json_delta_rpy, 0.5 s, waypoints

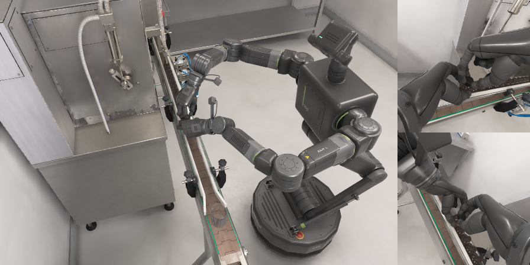R 589 -149 1012, 2 0 -100, 84 54 1, 10, tips 17 38 123, 27 61 125, 4 65 126, -10 43 56, -22 42 51. L 597 -145 975, 1 -81 -59, -100 -1 -1, 24, tips 16 -28 124, 23 -65 125, 5 -68 124, -10 -43 56, -22 -42 51. Camera 757 783 1884, -15 -68 -72, -97 26 -4

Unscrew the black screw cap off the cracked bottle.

{"right": {"position": {"x": -4.0, "y": 2.4, "z": -1.0}, "rotation": {"roll": 0.1, "pitch": 0.7, "yaw": 4.7}, "grip": 0.01, "thumb": {"thumb_x": -6.0, "thumb_y": 28.0, "thumb_z": -14.0}, "index": {"index_x": -6.4, "index_y": -20.8, "index_z": -9.2}, "middle": {"middle_x": 0.3, "middle_y": -29.0, "middle_z": -16.5}, "ring": {"ring_x": -0.1, "ring_y": -0.3, "ring_z": -0.1}, "little": {"little_x": 0.7, "little_y": -0.8, "little_z": 0.7}}, "left": {"position": {"x": -2.0, "y": -1.7, "z": 0.3}, "rotation": {"roll": -0.2, "pitch": 0.4, "yaw": -0.6}, "grip": 0.10, "thumb": {"thumb_x": 4.3, "thumb_y": -38.3, "thumb_z": -17.6}, "index": {"index_x": -2.0, "index_y": 16.1, "index_z": -6.0}, "middle": {"middle_x": 0.0, "middle_y": 14.1, "middle_z": -4.1}, "ring": {"ring_x": 0.6, "ring_y": 1.2, "ring_z": 0.5}, "little": {"little_x": 0.4, "little_y": 0.0, "little_z": -0.1}}}
